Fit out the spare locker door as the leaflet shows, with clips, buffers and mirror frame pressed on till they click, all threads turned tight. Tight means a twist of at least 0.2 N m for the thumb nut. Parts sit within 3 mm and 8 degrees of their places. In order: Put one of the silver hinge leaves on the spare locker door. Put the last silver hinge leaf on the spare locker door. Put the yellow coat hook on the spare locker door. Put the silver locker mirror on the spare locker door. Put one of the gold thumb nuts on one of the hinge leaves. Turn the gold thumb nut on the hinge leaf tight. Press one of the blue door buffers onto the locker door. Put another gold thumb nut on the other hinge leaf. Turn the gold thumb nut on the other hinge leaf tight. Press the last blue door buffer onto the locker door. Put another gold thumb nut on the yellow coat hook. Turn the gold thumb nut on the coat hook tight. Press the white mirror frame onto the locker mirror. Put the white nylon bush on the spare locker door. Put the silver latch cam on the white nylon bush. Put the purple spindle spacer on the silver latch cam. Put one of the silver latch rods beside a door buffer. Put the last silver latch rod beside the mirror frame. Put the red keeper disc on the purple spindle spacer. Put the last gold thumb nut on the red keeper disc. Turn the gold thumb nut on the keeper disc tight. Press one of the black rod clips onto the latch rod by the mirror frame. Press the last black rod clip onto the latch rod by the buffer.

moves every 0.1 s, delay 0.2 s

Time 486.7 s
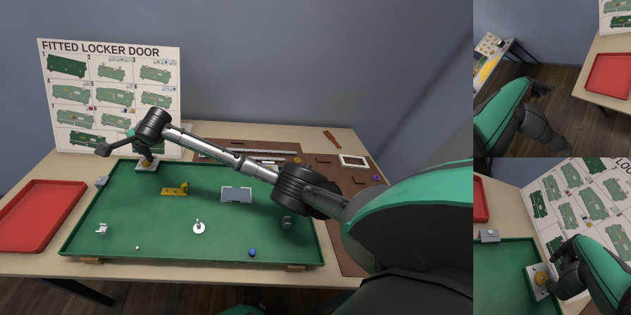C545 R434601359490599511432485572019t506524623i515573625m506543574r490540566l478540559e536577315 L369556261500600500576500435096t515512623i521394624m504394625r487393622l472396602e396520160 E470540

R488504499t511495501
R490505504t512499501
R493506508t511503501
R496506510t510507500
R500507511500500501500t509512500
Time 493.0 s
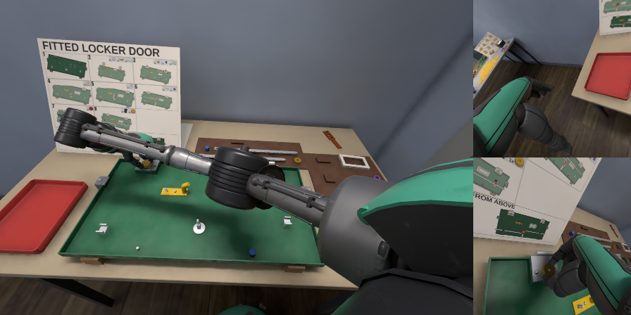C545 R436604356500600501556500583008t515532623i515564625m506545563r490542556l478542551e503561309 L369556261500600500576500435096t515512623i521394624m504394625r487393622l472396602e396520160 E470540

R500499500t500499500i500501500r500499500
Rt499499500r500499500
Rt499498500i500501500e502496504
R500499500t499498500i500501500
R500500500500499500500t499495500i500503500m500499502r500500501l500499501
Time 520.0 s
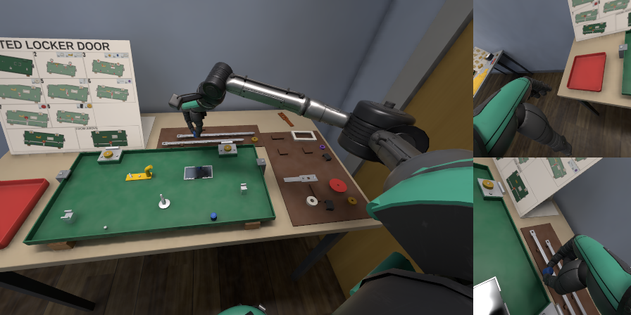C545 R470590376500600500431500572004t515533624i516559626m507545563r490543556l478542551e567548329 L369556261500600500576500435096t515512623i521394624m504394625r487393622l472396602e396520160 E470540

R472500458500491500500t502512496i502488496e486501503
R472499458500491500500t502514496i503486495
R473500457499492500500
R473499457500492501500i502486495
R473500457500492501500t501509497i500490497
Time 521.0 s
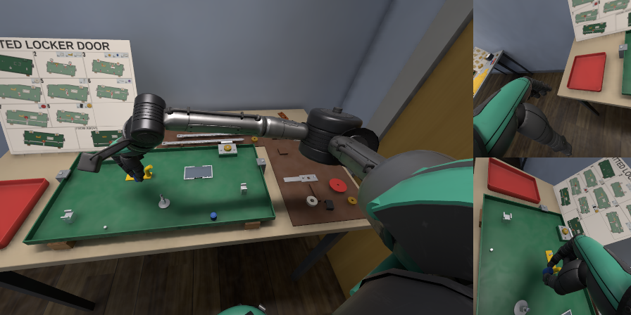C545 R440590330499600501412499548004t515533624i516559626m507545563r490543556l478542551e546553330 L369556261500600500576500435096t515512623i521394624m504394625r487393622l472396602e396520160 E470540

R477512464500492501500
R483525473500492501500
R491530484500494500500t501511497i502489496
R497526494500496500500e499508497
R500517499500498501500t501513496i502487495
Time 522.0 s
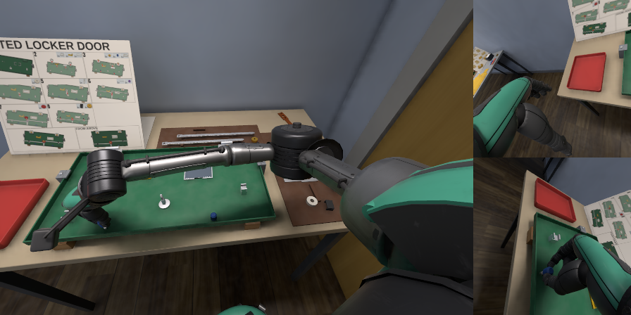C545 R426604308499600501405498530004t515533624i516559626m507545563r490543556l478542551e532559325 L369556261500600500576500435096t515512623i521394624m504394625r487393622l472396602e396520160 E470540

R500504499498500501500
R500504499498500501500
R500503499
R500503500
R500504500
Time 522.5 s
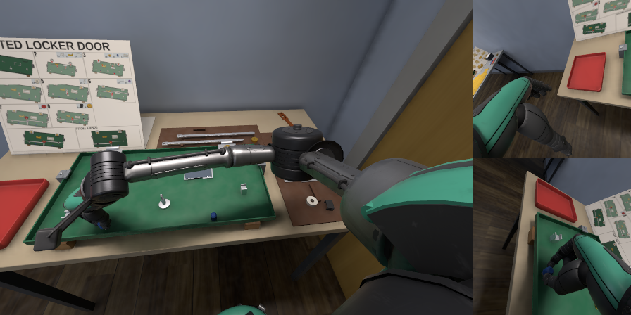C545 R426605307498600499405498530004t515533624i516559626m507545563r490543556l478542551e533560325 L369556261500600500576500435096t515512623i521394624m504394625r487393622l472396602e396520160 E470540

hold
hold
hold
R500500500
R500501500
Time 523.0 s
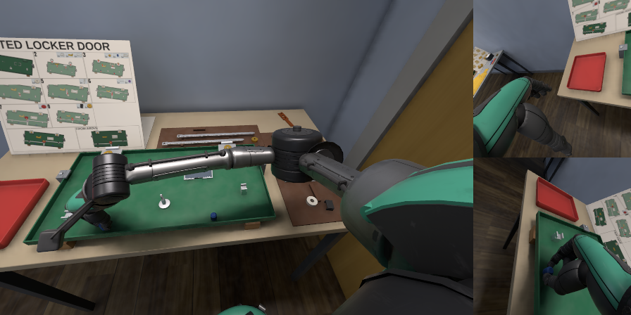C545 R426606307498600499405498530004t515533624i516559626m507545563r490543556l478542551e533561325 L369556261500600500576500435096t515512623i521394624m504394625r487393622l472396602e396520160 E470540

R500502500
R500503500
R500503500
R500503500
R500503500
R500503500
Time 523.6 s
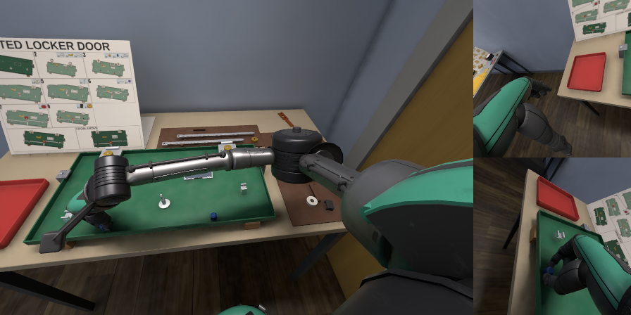C545 R426608308498600499405498530004t515533624i516559626m507545563r490543556l478542551e533561324 L369556261500600500576500435096t515512623i521394624m504394625r487393622l472396602e396520160 E470540

R501504500t502512497i502488496
R501505500t502514496i503486495
R500506500t502516495i503484494
R500507500t502518494i503482493
R501508500t502521493i502481492
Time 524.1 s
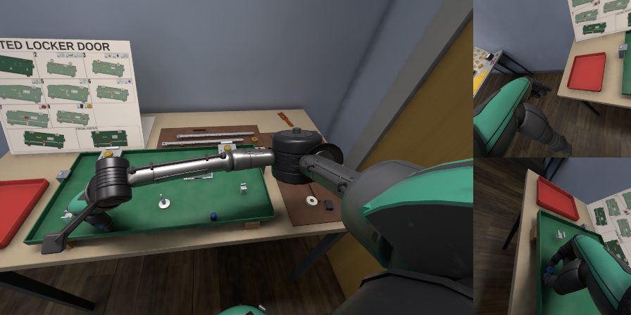C545 R426608308497600499405498530003t515533624i516558626m507545563r490543556l478542551e533562324 L369556261500600500576500435096t515512623i521394624m504394625r487393622l472396602e396520160 E470540

R501509500t503522492i503480492
R501509500t503521493
hold
hold
Rt502516495i500485494
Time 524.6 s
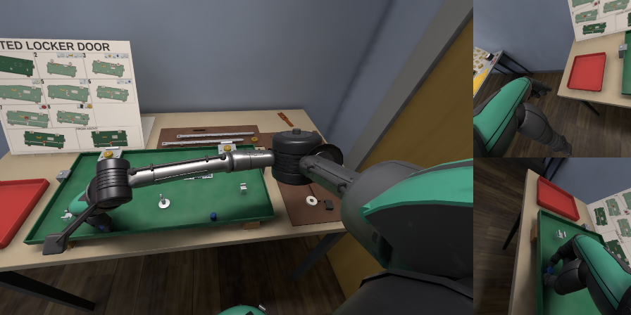C545 R425609308497600499405497530003t515533624i518557625m507545563r490543556l478542551e533562324 L369556261500600500576500435096t515512623i521394624m504394625r487393622l472396602e395520160 E470540

R500507500t501505498i500495498
Rt500499500i500501500
R501505501t501499500i501502500
R501499501t501499500i500502500
R500492500t500498500i500502500
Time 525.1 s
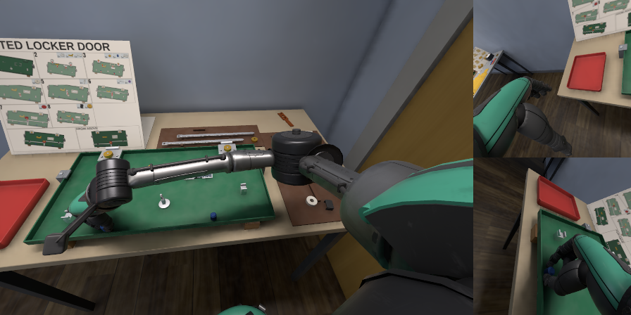C545 R425609308497600499405498530004t515532624i519558625m506545563r490543556l478542551e533562324 L369556261500600500576500435096t515512623i521394624m504394625r487393622l472396602e395520160 E470540

R500481500t500494500i499507500m500500502r500499501l500499501
R500473500i498507500m500499506r500499502
R501469500t500497500i497505500m500498507r500498506l501498505e497484506
R500470500m500499507r500499504l501499504
R500481500m500500505r500497504
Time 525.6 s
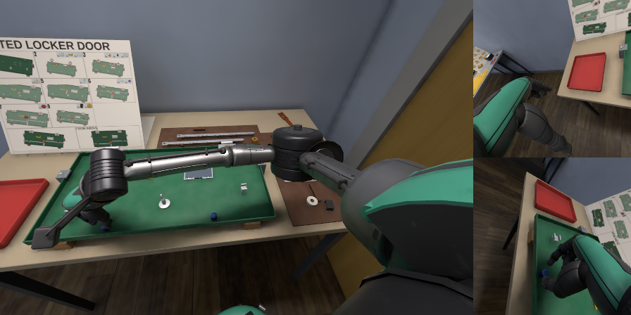C545 R426602308498600499405498530013t515527624i518565625m506544565r490542557l478541551e532560325 L369556261500600500576500435096t515512623i521394624m504394625r487393622l472396602e396520160 E470540

R500493499i499501500m500500502r500498503l501499503
R500499500m500500502r500499503
Rl500499502
Rr500501502l500500502
hold
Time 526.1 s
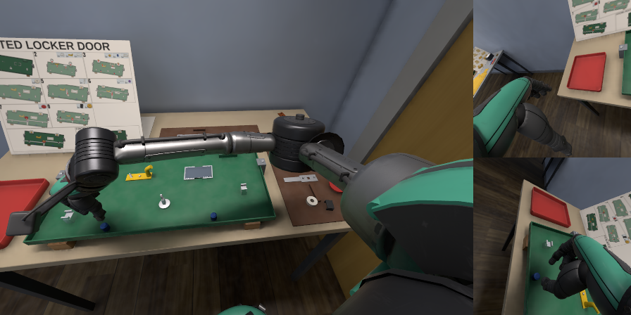C545 R426594307498600499405498530014t515526624i515568625m507543573r490539564l479539558e532555327 L369556261500600500576500435096t515512623i521394624m504394625r487393622l472396602e396520160 E470540

R505500505t500494500i500505500
R514499513
R524499523i500504500
R532499532500501500500
R537499537
R538498537500501499500
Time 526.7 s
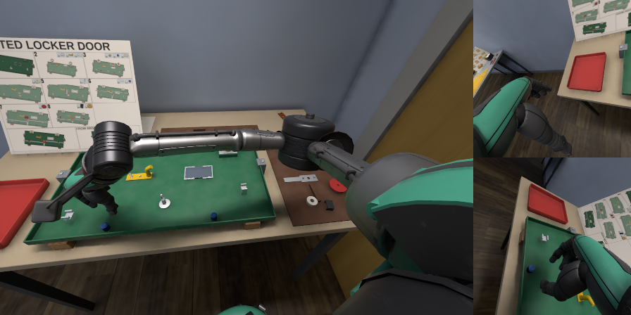C545 R431594313498600499405498530022t515520624i515572625m507543574r490540566l479539559e538555328 L369556261500600500576500435096t515512623i521394624m504394625r487393622l472396602e396520160 E470540

R538498537e540490501
R538498538e539489499
R538498538500501500500e538490496
R538499538e535491494
R538498538500501499500
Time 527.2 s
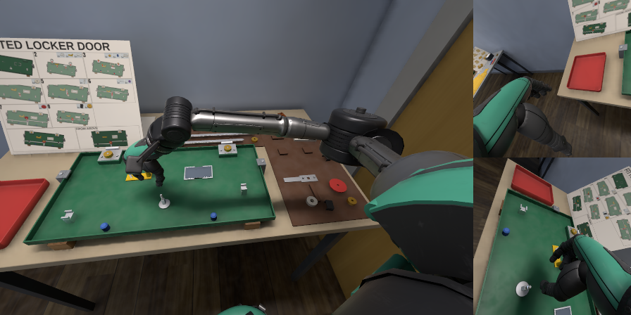C545 R452593333498600499405498532023t515520624i515573625m507543574r490540566l479539559e561551329 L369556261500600500576500435096t515512623i521394624m504394625r487393622l472396602e396520160 E470540

R538499538
R538499538500501500500
R538498538500501500500
R538498538500501500500
R538499538
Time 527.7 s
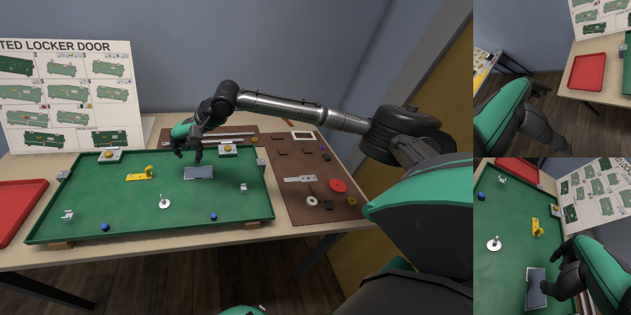C545 R472592354498600500406499533023t515520624i515573625m507543574r490540566l479539559e578547325 L369556261500600500576500435096t515512623i521394624m504394625r487393622l472396602e396520160 E470540

R538499538500501499500
R538498538
R538498537500501500500e508493497
R538498537500502500500
R538498538
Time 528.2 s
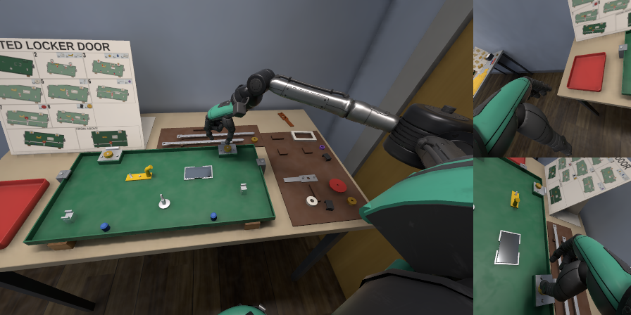C545 R493591375499600500406499535023t515520624i515573625m507543574r490540566l479539559e586545321 L369556261500600500576500435096t515512623i521394624m504394625r487393622l472396602e396520160 E470540

R538499538
R537501538501501499500
R537503537
R531514531
R522530521500501500500
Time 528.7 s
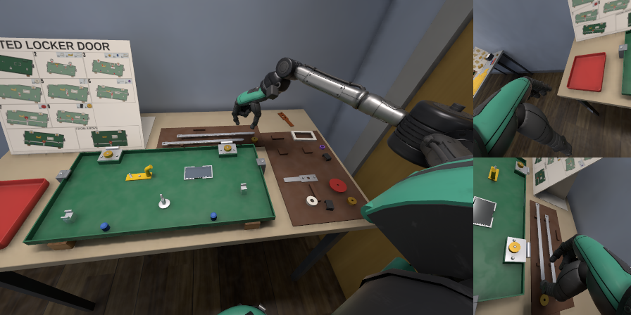C545 R514591395499600500407499537023t515520624i515573625m507543574r490540566l479539559e586543321 L369556261500600500576500435096t515512623i521394624m504394625r487393622l472396602e396520160 E470540

R511537511
R504531505
R501520501501501499500
hold
R500501499
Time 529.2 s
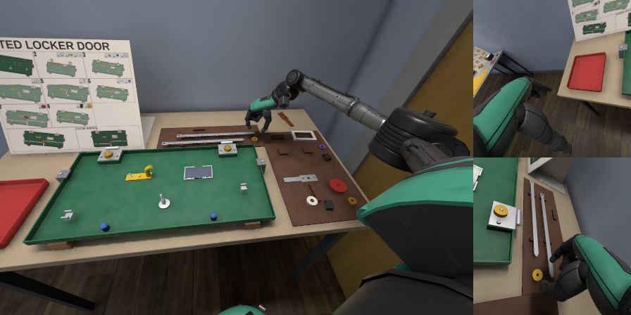C545 R524604406499600500407499538023t515520624i515573625m507543574r490540566l479539559e581549323 L369556261500600500576500435096t515512623i521394624m504394625r487393622l472396602e396520160 E470540

hold
hold
R500506500e499499501
R500513500e498501501
R500516500
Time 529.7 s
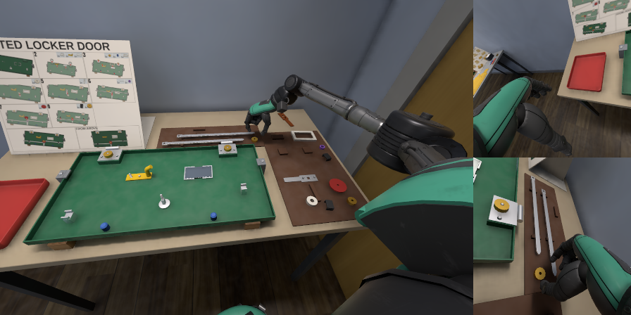C545 R524607406500600500408500538023t515520624i515573625m507543574r490540566l479539559e581549323 L369556261500600500576500435096t515512623i521394624m504394625r487393622l472396602e396520160 E470540

R500517500
R500514500
R500511499
R500505500
hold
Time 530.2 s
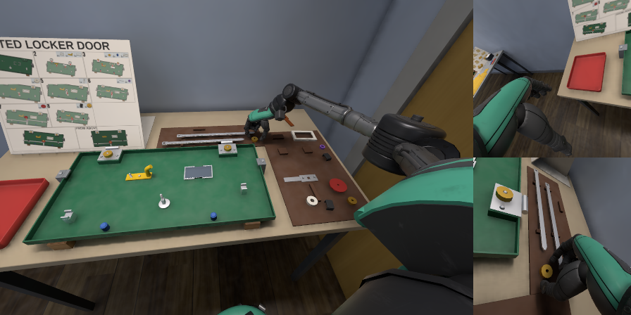C545 R524615406500600500408500538023t515520624i515573625m507543574r490540566l479539559e579551323 L369556261500600500576500435096t515512623i521394624m504394625r487393622l472396602e396520160 E470540

R500500500
hold
Rt500503500i500497500
Rt500505500i500495500
Ri500495500
Rt500504500i500495500
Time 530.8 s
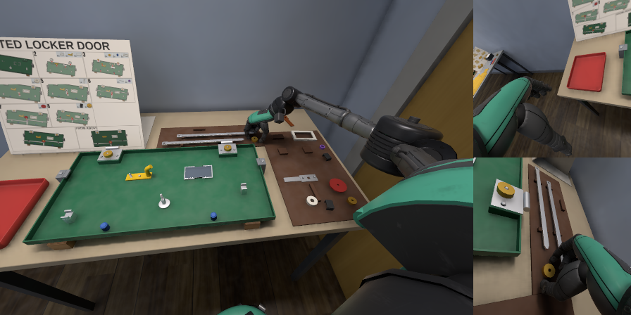C545 R524616406500600500408500538021t515522624i515572625m507543574r490540566l479539559e578552323 L369556261500600500576500435096t515512623i521394624m504394625r487393622l472396602e396520160 E470540

Rt500503500i500495500
Rt500503500i500494500
Rt500503500i500494500
Rt500504500i501494500
Rt500502500i501496499
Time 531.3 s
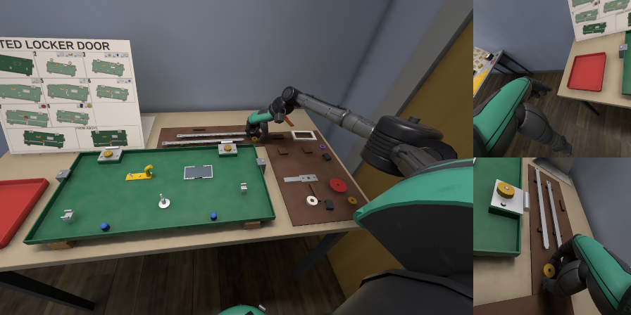C545 R524616406500600500408499538012t515527624i515565626m507543574r490540566l479539559e578552323 L369556261500600500576500435096t515512623i521394624m504394625r487393622l472396602e396520160 E470540

Rt500506498i501492497m500500498r500500499l500501499
Rt500511497i501488496m500500497r500500497l501500497
Rm500500497l501500497
R500501500t501512497i502489497m500500497r500500497l501500497
Rm500500497r500500497
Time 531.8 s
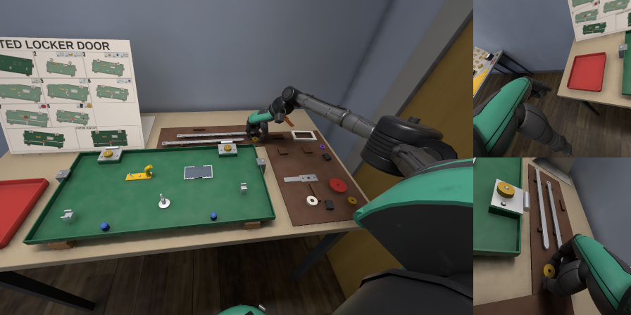C545 R524616406500600500408500538010t515528624i515562625m507543572r490540564l479539557e578552323 L369556261500600500576500435096t515512623i521394624m504394625r487393622l472396602e396520160 E470540

Rm500500497r500500497l500500498
Rm500500497r500500497l500500498
hold
Rm500500497r500501497l500501498
hold
hold
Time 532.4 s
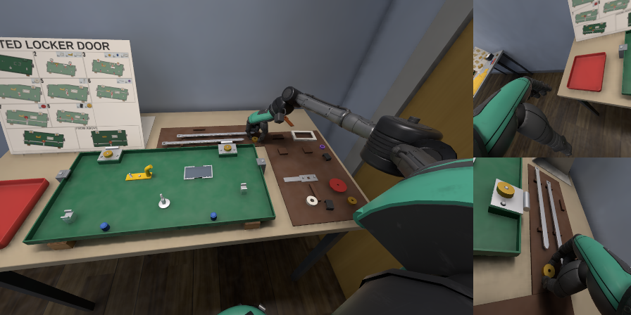C545 R524616406500600500408499539010t515528624i516562625m507543567r491540559l479539553e578552323 L369556261500600500576500435096t515512623i521394624m504394625r487393622l472396602e396520160 E470540

R500491500m500501498r499501499l500501499
R500481499
R500467500
R498458499500501500500m500501499r500502499l500501499
R494453496500503500500
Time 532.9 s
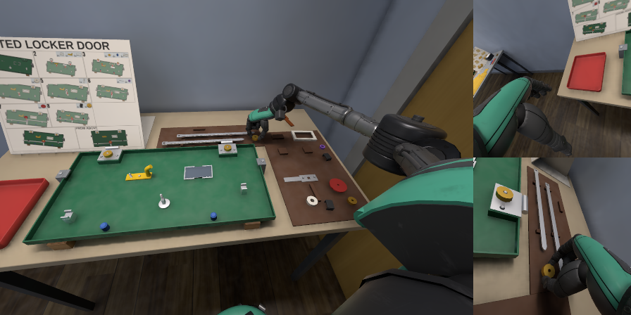C545 R524612405500600500408500539010t515528624i516563626m507544563r490541557l478541551e580550323 L369556261500600500576500435096t515512623i521394624m504394625r487393622l472396602e396520160 E470540

R486455492500503500500
R473468485499503500500
R461483478499503500500e501493501
R455494474500503500500
R455498473500503500500
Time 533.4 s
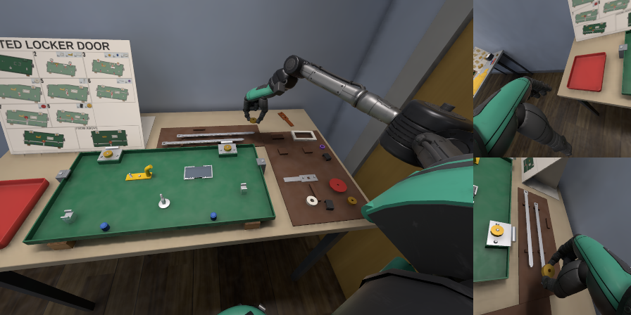C545 R517591402500600500409499543011t515528624i516563626m507545562r490543556l478542550e584544323 L369556261500600500576500435096t515512623i521394624m504394625r487393622l472396602e396520160 E470540

R454500473499502501500
R455499474500502501500
R455499473500503500500
R454500473500503500500e481501508
R454500473500503500500e477501509
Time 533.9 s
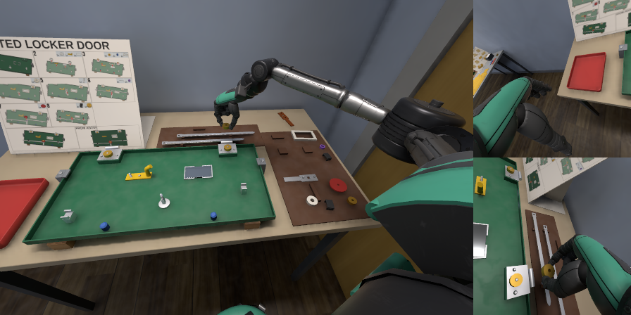C545 R493589388499600500412499547011t515528624i516563626m507545562r490543556l478542550e580544325 L369556261500600500576500435096t515512623i521394624m504394625r487393622l472396602e396520160 E470540

R455499474500503500500e474502509
R455500474500503500500e473504508
R455500473500503501500e470504507
R455499473500503501500e467504506
R455499474500503500500e464503505
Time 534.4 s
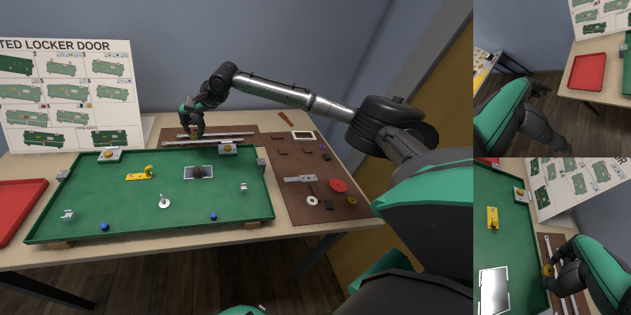C545 R468589373500600500415500552011t515528624i516563626m507545562r490543556l478542550e568545329 L369556261500600500576500435096t515512623i521394624m504394625r487393622l472396602e396520160 E470540

R454500473500502500500e462503504
R454500473500502500500e460502502
R455500474500503500500e459501499
R457502475501503500500
R462512477501503500500
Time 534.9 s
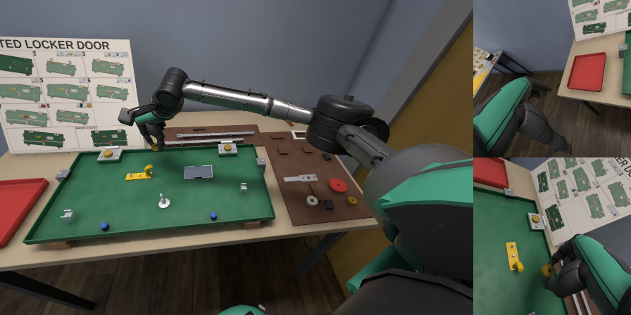C545 R443589358500600499417500556011t515528624i516563626m507545562r490543556l478542550e548547331 L369556261500600500576500435096t515512623i521394624m504394625r487393622l472396602e396520160 E470540

R470523482500503500500
R484526490
R495524497500501501500
R500514500
hold
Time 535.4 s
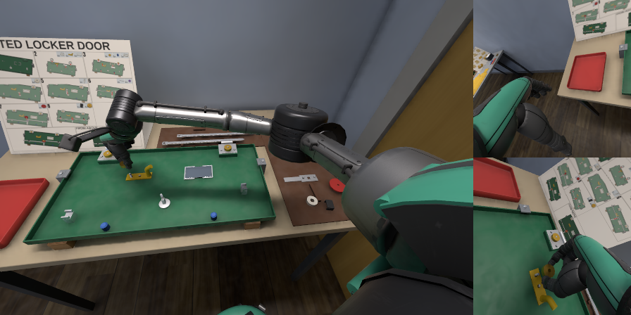C545 R426598348500600499420501560011t515528624i516563626m507545562r490543556l478542550e531551328 L369556261500600500576500435096t515512623i521394624m504394625r487393622l472396602e396520160 E470540

hold
hold
R501502500
R501505500500500499500
R501506500
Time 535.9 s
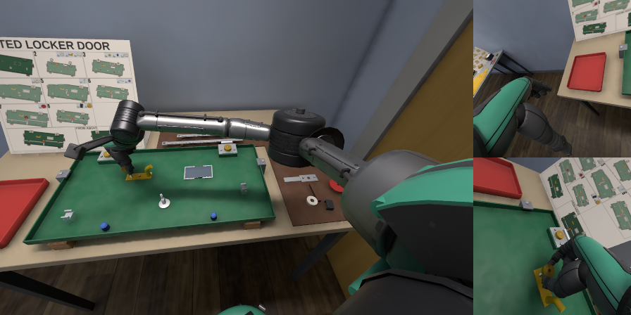C545 R425601348499600499420500561011t515528624i516563626m507545562r490543556l478542550e531553327 L369556261500600500576500435096t515512623i521394624m504394625r487393622l472396602e396520160 E470540

R500504500
R500503500t502511497
R500503500
hold
hold
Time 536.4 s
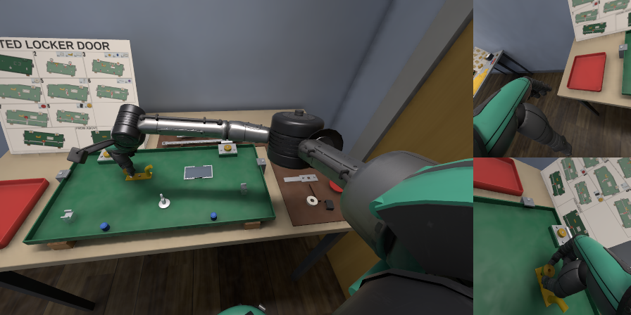C545 R426604348500600499420501561011t516528624i516563626m507545562r490543556l478542550e531554327 L369556261500600500576500435096t515512623i521394624m504394625r487393622l472396602e396520160 E470540

hold
R500502500
R500504500
R501505499
R501505500
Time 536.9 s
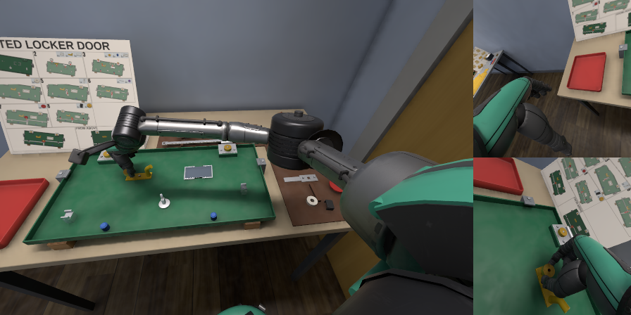C545 R426605348500600499421501561011t517528624i516563626m507545562r490543556l478542550e530554327 L369556261500600500576500435096t515512623i521394624m504394625r487393622l472396602e396520160 E470540

R500503500
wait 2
Rt500508498i501492498
Rt500503499i500497499
Rt500499500i500501500
Rt500499500i500501500
Rt500498500i500502500
Rt500498500i500502500
Rt500495500i500507500m500500502r500499501l500499501
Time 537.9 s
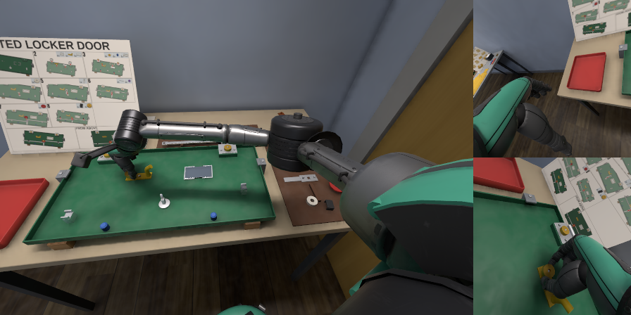C545 R426607348500600499420501561014t516526624i515565626m507545562r490543556l478542550e530555326 L369556261500600500576500435096t515512623i521394624m504394625r487393622l472396602e396520160 E470540

Ri500507500m500499505r500499502l501497503
Rt499498500m500499506r500498506l500499504
Rt499499500m499500506r500499504l500499503
Rm499500506l501499505
R500499500503500503500m500499505r500498503l501499504
R499498500506500507500m500499503r500498503l501500504e510501502
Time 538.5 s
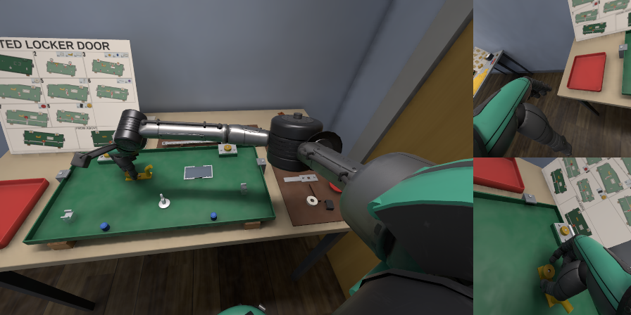C545 R426607348500600499421501561022t516522624i515572626m507544569r490541561l478540554e530555326 L369556261500600500576500435096t515512623i521394624m504394625r487393622l472396602e396520160 E470540

R499497500507500508500r500499503l500500502
R498497500506500507500m500500501
R493499499503500504500r500501501
R488500499501500502500r500501501
R486499501r500501501
